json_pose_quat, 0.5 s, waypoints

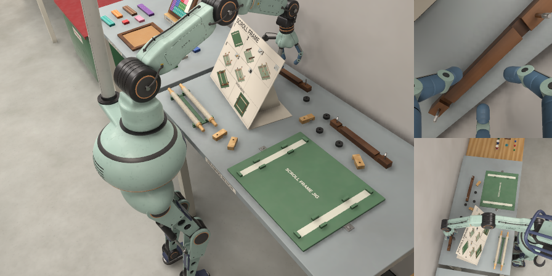R 685 83 79, 6 1 -100, 97 24 6, 56, tips 0 -36 146, 31 18 147, -31 18 147. Base. Camera -331 -1119 1047, 33 67 -66, 85 -51 -10
{"arm": {"position": [0.685, 0.083, 0.079], "rotation": [0.021, 0.616, 0.787, 0.022], "gripper": 0.056, "thumb": [0.000, -0.036, 0.146], "index": [0.031, 0.018, 0.147], "middle": [-0.031, 0.018, 0.147]}, "base": [0.000, 0.000, 0.000]}

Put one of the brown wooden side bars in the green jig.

{"arm": {"position": [0.691, 0.080, 0.054], "rotation": [0.027, 0.701, 0.712, 0.027], "thumb": [0.000, -0.037, 0.147], "index": [0.032, 0.018, 0.147], "middle": [-0.032, 0.018, 0.147]}}
